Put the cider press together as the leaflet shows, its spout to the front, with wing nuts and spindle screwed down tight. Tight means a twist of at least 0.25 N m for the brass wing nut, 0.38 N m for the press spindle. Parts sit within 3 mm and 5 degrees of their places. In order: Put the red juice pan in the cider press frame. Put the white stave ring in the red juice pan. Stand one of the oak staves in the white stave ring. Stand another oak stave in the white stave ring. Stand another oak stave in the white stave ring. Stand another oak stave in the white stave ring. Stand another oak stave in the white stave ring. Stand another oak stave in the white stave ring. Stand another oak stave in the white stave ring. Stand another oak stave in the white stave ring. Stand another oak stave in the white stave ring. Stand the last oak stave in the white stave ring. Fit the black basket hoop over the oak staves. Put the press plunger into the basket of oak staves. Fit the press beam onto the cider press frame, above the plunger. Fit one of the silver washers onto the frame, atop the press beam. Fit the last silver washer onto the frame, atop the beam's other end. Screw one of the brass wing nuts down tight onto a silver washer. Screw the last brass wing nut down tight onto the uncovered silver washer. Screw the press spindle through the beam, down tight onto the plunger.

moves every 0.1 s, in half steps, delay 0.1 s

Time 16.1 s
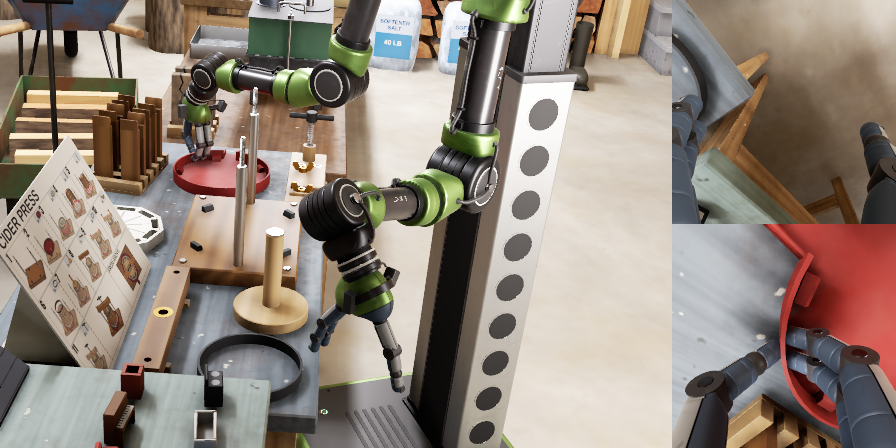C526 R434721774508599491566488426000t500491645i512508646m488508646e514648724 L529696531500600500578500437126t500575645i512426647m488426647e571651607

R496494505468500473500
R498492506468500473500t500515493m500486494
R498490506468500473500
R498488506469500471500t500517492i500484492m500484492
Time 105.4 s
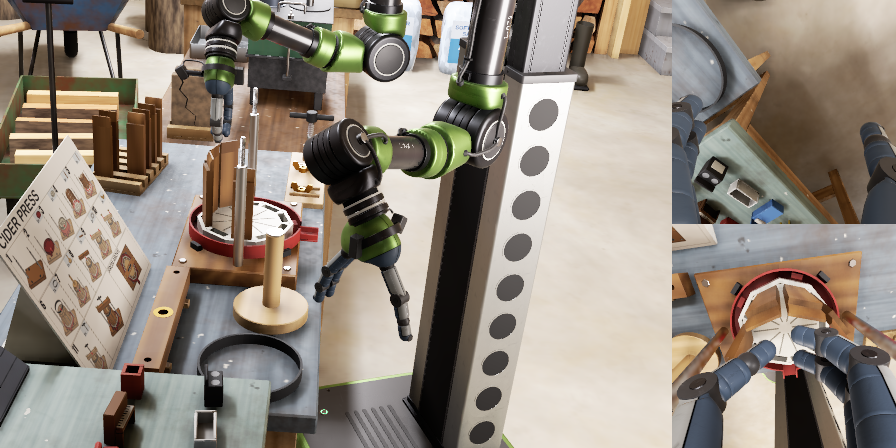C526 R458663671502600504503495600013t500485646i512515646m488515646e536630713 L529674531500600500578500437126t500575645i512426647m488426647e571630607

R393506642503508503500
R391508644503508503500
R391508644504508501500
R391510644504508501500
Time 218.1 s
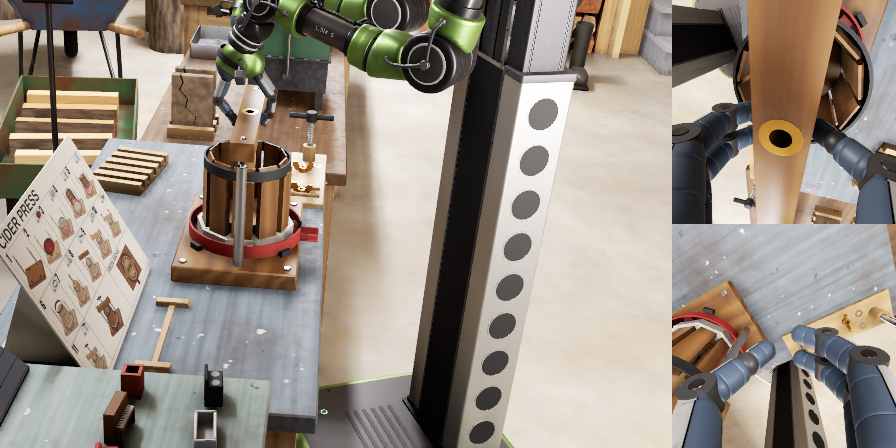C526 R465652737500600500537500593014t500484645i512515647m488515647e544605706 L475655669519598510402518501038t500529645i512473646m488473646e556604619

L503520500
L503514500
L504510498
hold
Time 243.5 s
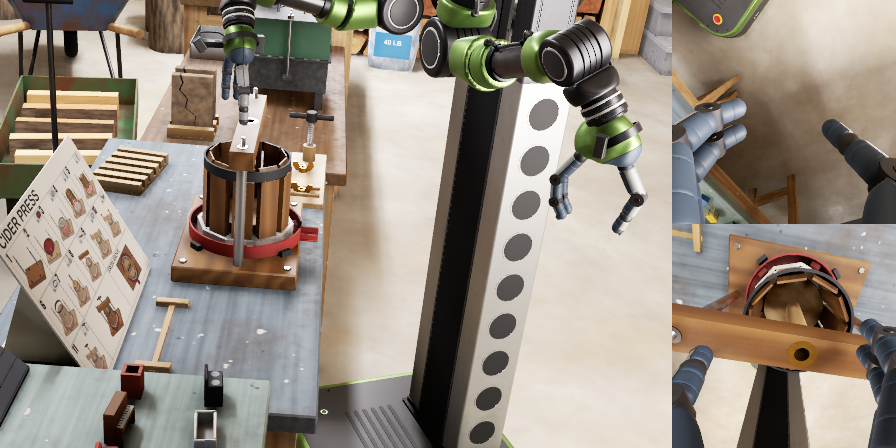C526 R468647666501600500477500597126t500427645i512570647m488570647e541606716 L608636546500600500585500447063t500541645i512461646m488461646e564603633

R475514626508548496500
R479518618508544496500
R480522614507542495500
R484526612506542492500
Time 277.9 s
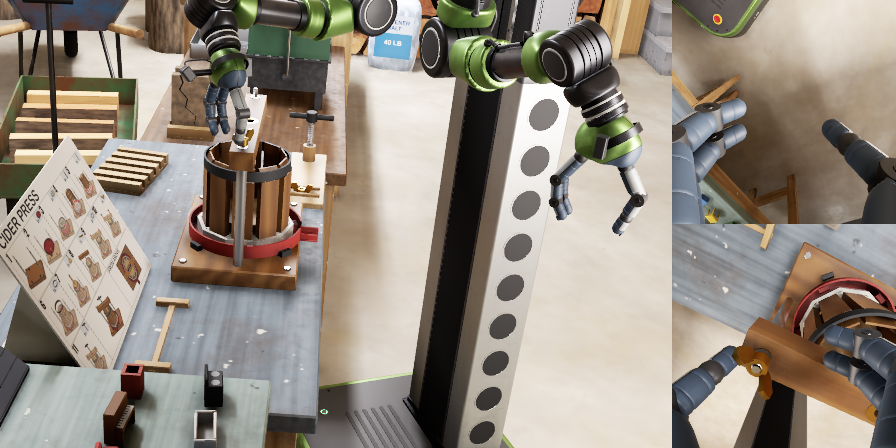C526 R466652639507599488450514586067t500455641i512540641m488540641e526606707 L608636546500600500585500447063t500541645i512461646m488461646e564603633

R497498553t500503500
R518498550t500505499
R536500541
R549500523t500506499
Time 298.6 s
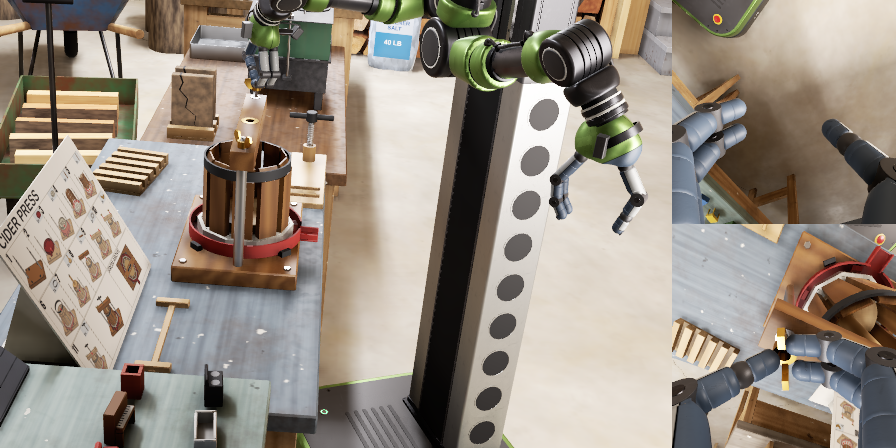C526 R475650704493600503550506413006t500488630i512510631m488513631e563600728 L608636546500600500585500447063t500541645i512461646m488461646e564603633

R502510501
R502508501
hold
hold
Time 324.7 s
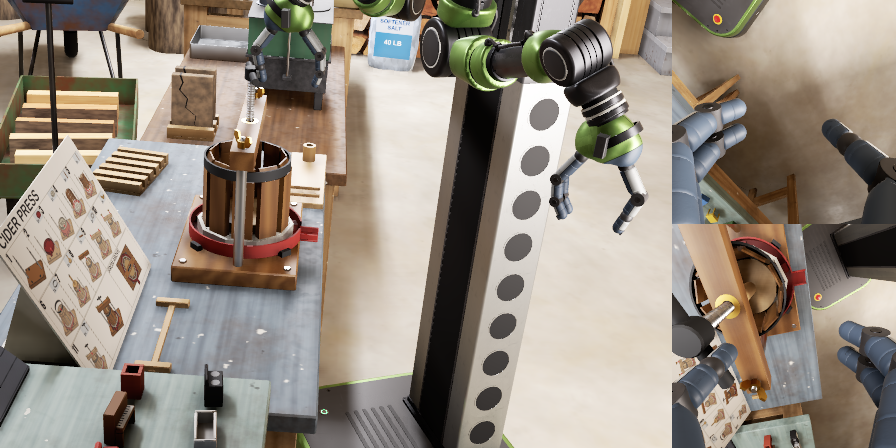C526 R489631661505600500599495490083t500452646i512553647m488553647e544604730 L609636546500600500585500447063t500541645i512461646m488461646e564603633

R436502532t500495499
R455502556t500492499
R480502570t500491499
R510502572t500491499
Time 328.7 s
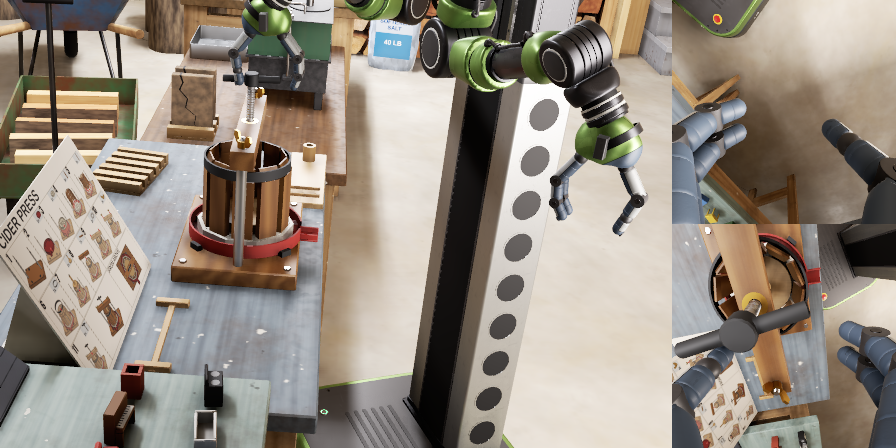C526 R481634666505600500599495491090t500446645i512553647m488553647e547604729 L608636546500600500585500447063t500541645i512461646m488461646e564603633

R533500567
R555502546
R570502522t500501500
R569502493t500503501
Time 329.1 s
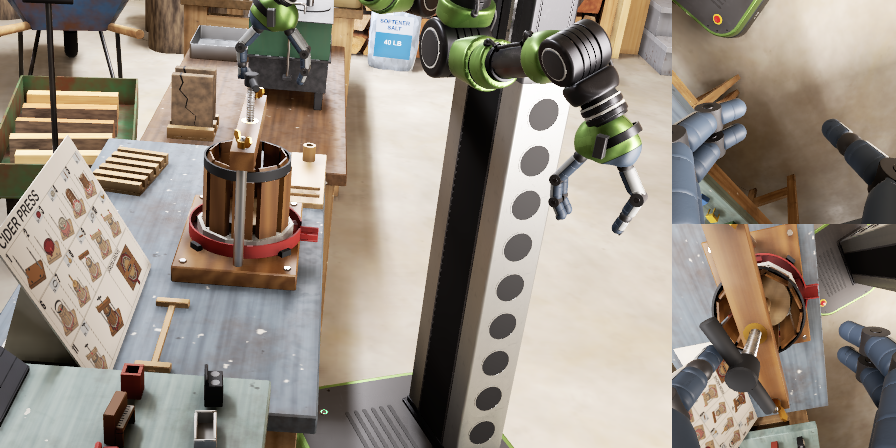C526 R488634674504600499600496491098t500438644i512553647m488553647e554600739 L608636546500600500585500447063t500541645i512461646m488461646e564603633

R561502465t500506501
R538502443t500509501
R513502429t500511502
R483502428t500509501
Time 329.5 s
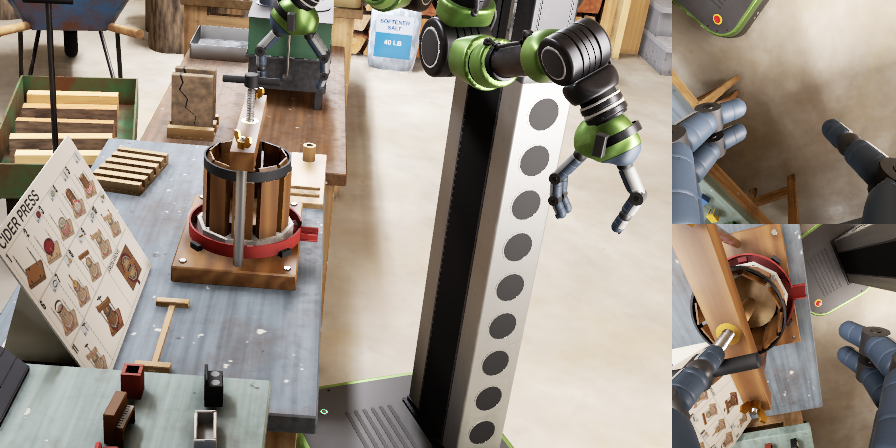C526 R495634669504600500599496490091t500444645i512553647m488553647e548601740 L608636547500600500585500447063t500541645i512461646m488461646e564603634

R457500440t500506501
R439500464
R430500496t500498500
R436502527t500495500
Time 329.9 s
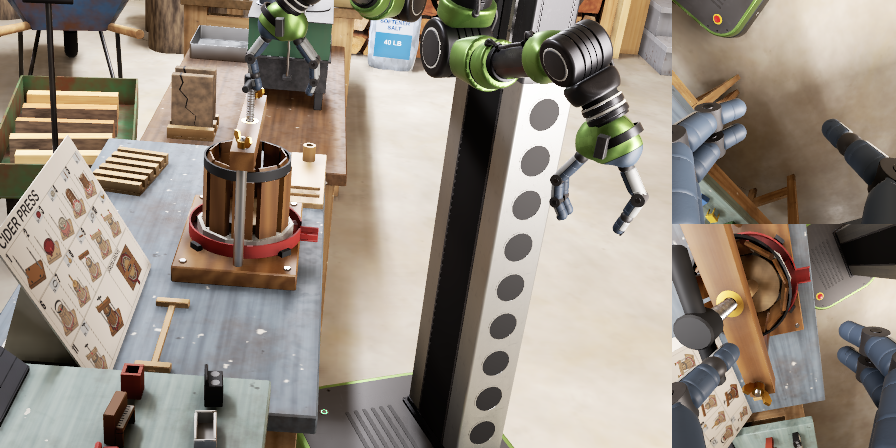C526 R487634661505600500599495490082t500454646i512553647m488553647e544604730 L609636546500600500585500447063t500541645i512461646m488461646e564603633

R452502554t500492499
R479502568t500490499
R508502575t500490499
R534502565t500492499
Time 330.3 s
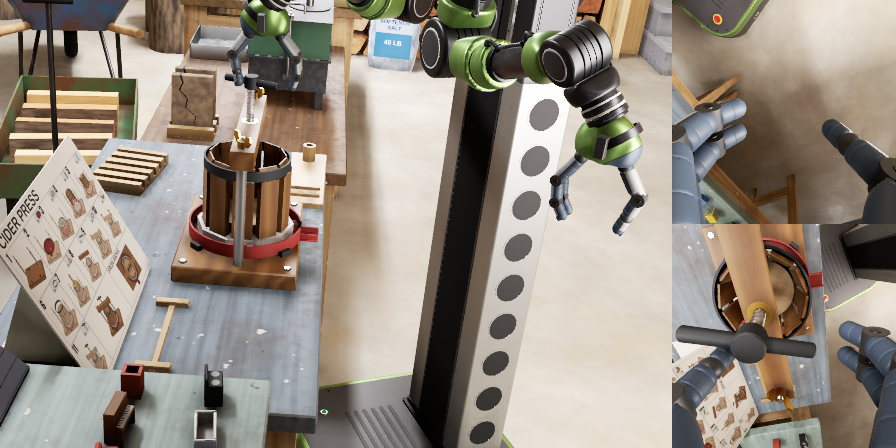C526 R481635669505600499600495491090t500446646i512553647m488553647e550603732 L608636546500600500585500447063t500541645i512461646m488461646e564603633

R558502546t500496499
R568502518
R570502488t500502500
R558502462t500505501
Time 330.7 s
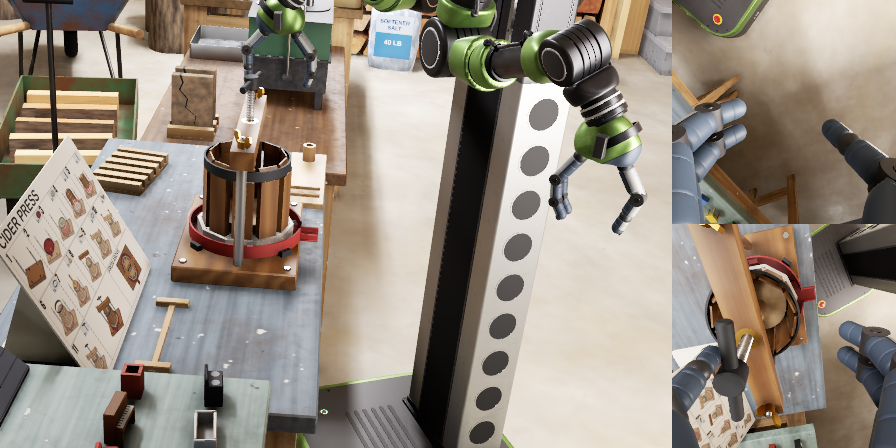C526 R491635674504600500600496491098t500438644i512553647m488553647e554600741 L608636546500600500585500447063t500541645i512461646m488461646e564603633

R536502442t500508502
R508502431t500510502
R479502425t500508501
R455502441t500505500
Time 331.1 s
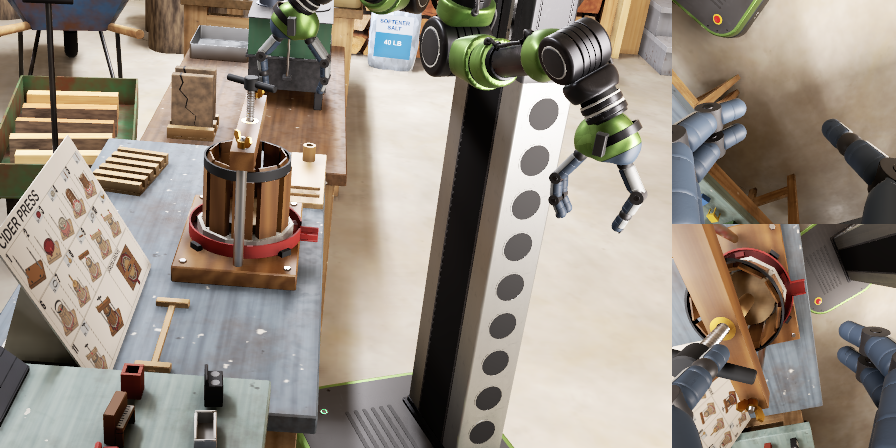C526 R494636667504600500599496490089t500446646i512553647m488553647e548601740 L608636547500600499585500447063t500541645i512461646m488461646e564603634

R437500466t500501500
R432500500t500498500
R437502531t500495500
R455502556t500493500
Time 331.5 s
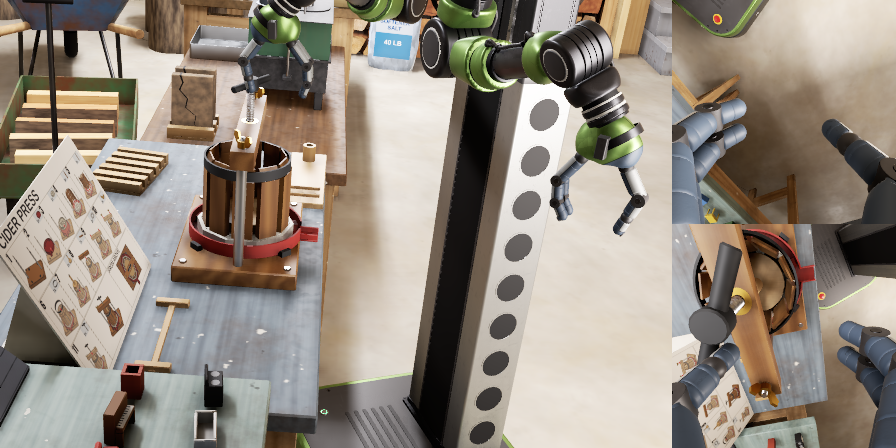C526 R485636661505600500599495491082t500454646i512553647m488553647e545604730 L609637546500600500585500447063t500541645i512461646m488461646e564603633

R479502571t500491500
R505502572t500491499
R525502560t500492499
R536500544
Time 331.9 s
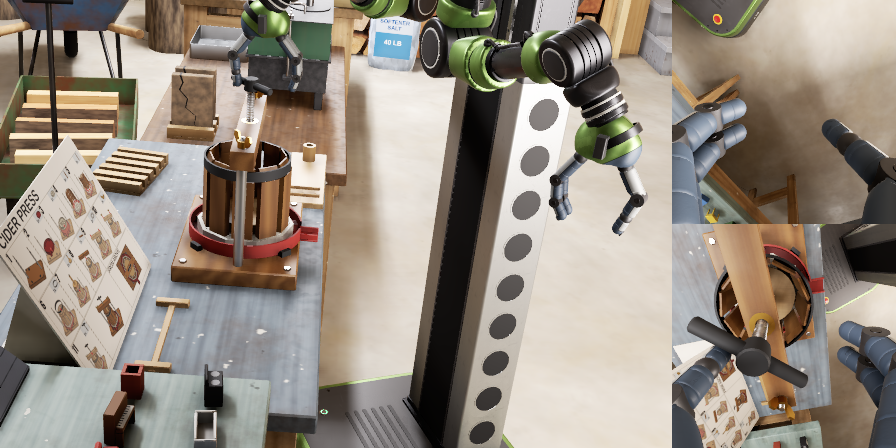C526 R482636672505600499600495491093t500443645i512553647m488553647e552602734 L608636546500600500585500447063t500541645i512461646m488461646e564603633

R536500528
R531500516t500502500
R525500508t500505500
R520500507t500509501
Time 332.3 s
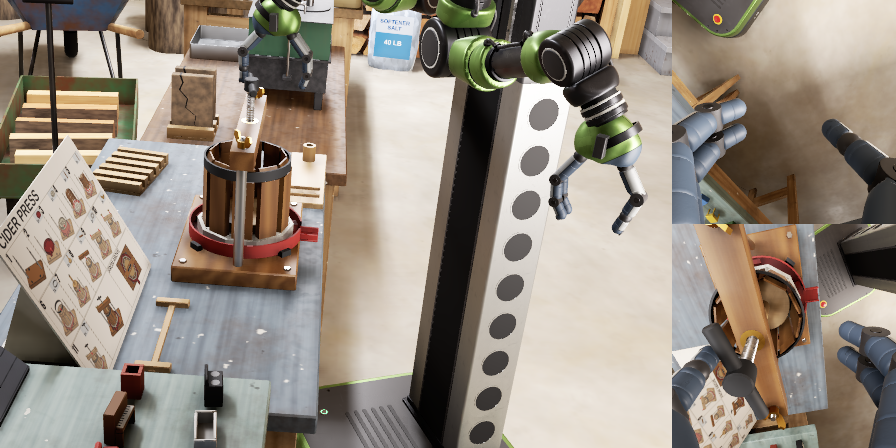C526 R487636675504600499600496492100t500435644i512553647m488553647e555600739 L608636546500600500585500447063t500541645i512461646m488461646e564603633

Rt500512502
Rt500515502
Rt500517502
Rt500519502
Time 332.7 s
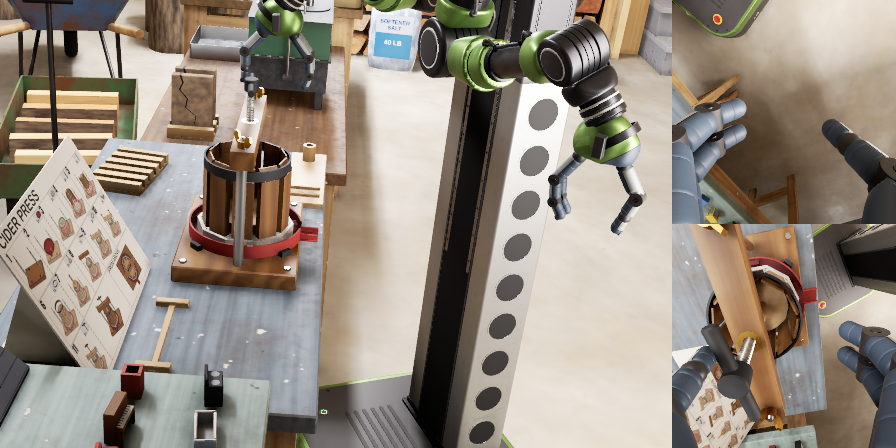C526 R487636675504600500600496492100t500436643i512553647m488553647e556599740 L608636546500600500585500447063t500541645i512461646m488461646e564603633

Rt500521503
Rt500522503
R513500503t500523502
R519500503t500524502
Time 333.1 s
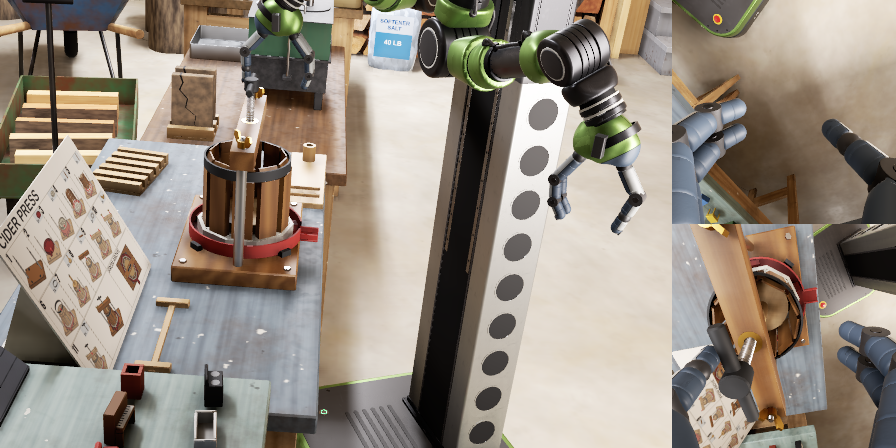C526 R487636676504600500600496492097t500439644i512553647m488553647e556599740 L608636546500600500585500447063t500541645i512461646m488461646e564603633

R521500502t500524501
R521500502t500526501
Rt500527501
Rt500528501
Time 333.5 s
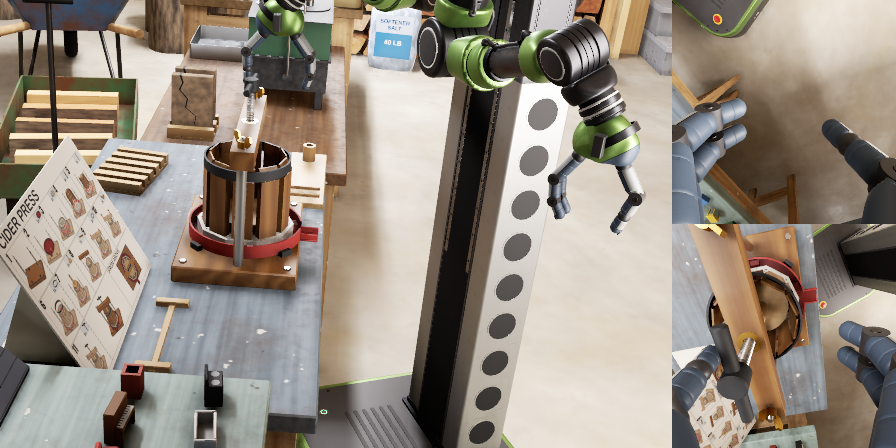C526 R487636676504600499600496491097t500439644i512553647m488553647e555599741 L608636546500600500585500447063t500541645i512461646m488461646e564603633

Rt500530501
Rt500531501
Rt500532500
Rt500532500
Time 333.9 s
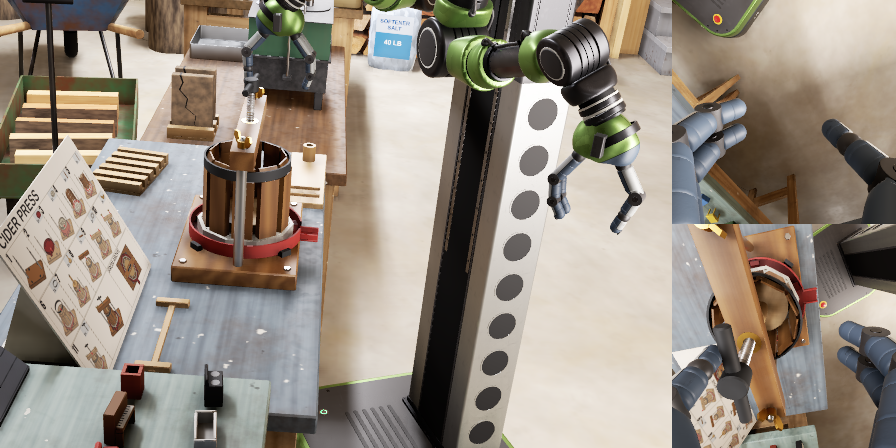C526 R487636676504600499600496491095t500441645i512553647m488553647e555599741 L608636546500600500585500447063t500541645i512461646m488461646e564603633

Rt500533499
R514500502t500533499
R506500502t500534499
R499498502
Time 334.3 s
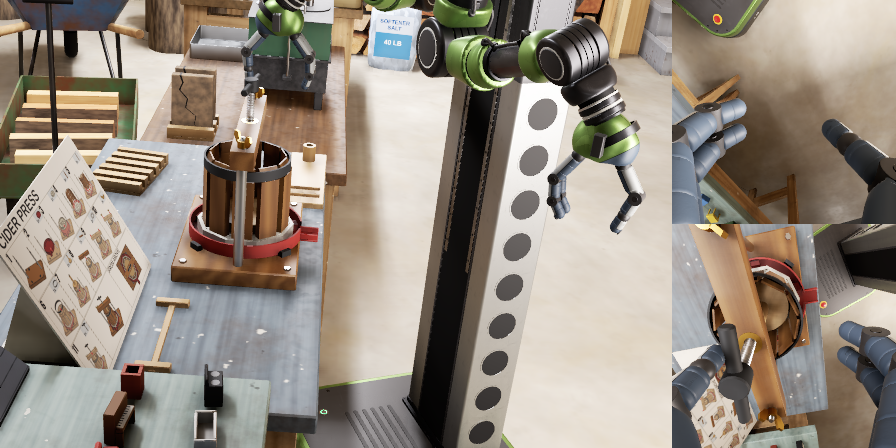C526 R487636676504600499600496491091t500444645i512553647m488553647e556599740 L608636546500600500585500447063t500541645i512461646m488461646e564603633

R493496499t500532498
R493492496
R494484495t500526498
R498472493t500522498
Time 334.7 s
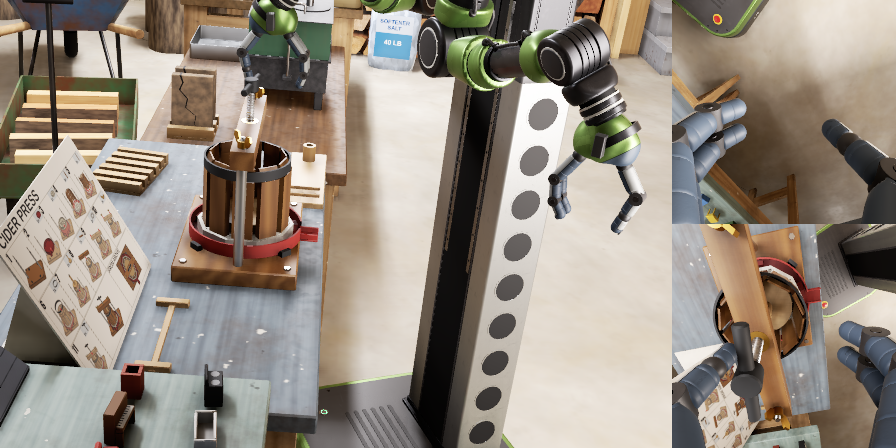C526 R484636676505600500599495491081t500455646i512553647m488553647e555601737 L608636546500600500585500447063t500541645i512461646m488461646e564603633

R502458494t500518498
R491446508t500512498
R464438527503500500500t500496500
R428438557t500480501
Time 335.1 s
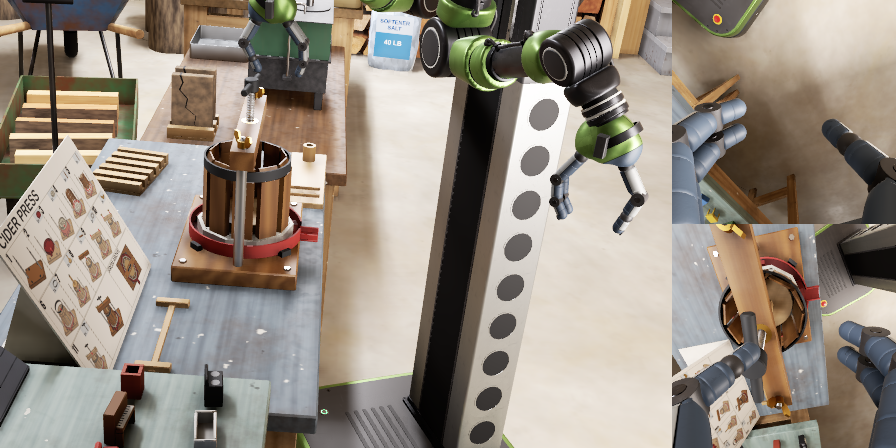C526 R482628676504600500599496491066t500470645i512553647m488553647e553602732 L609636546500600500585500447063t500541645i512461646m488461646e564603633

R397450588503500497500t500477501
R384462606501500498500t500483500
R383474613t500491500
R406482599500500503500
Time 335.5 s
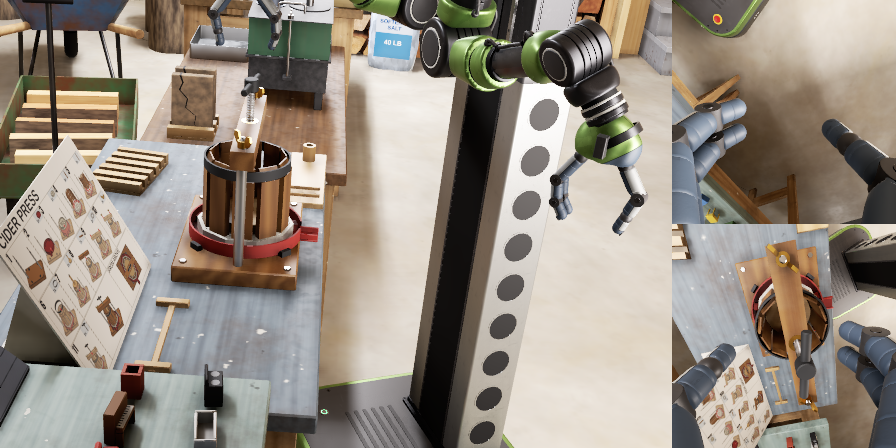C526 R465621691506600500599494491088t500448646i512553647m488553647e549605719 L608636546500600500585500447063t500541645i512461646m488461646e564603633

R431488575499500504500
R460492547
hold
R494498510
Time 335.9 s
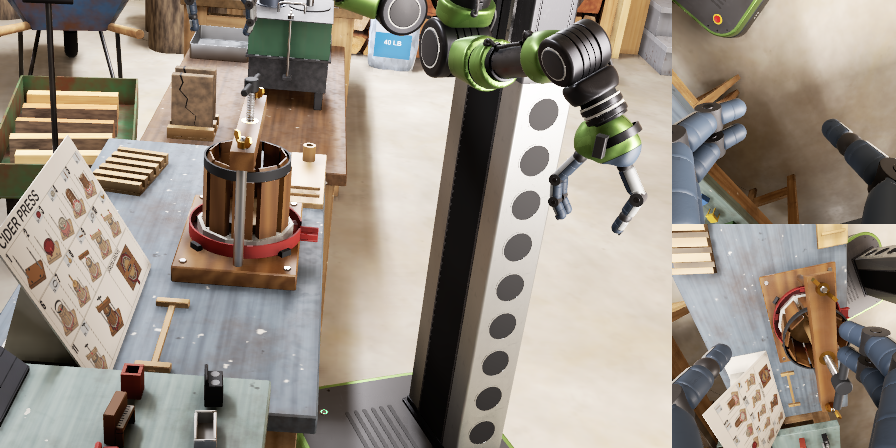C526 R455619701505600499599495491090t500446646i512553647m488553647e543606715 L608636546500600500585500447063t500541645i512461646m488461646e564603633

hold
hold
hold
hold
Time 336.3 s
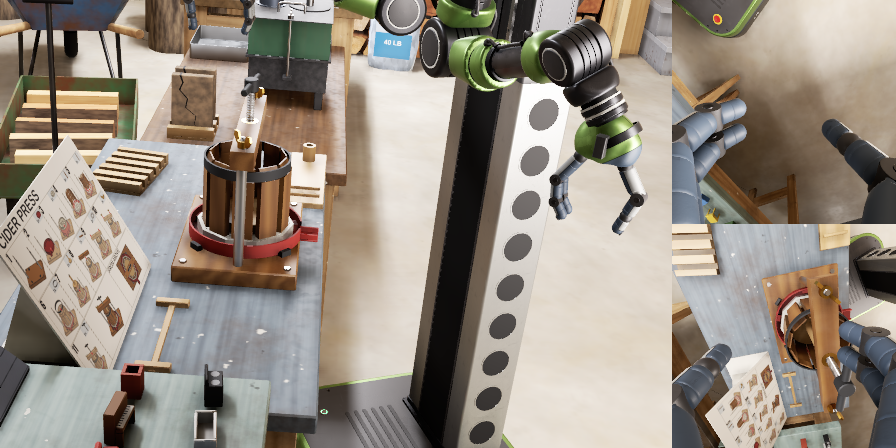C526 R455619701504600500599495491090t500446646i512553647m488553647e543606715 L608636546500600500585500447063t500541645i512461646m488461646e564603633

hold
hold
hold
hold
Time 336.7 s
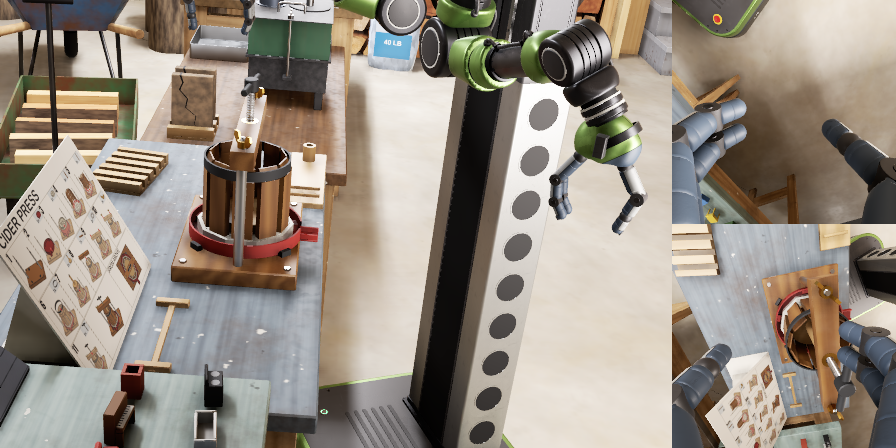C526 R455619701504600500599496491090t500446646i512553647m488553647e543606715 L608636546500600500585500447063t500541645i512461646m488461646e564603633

done
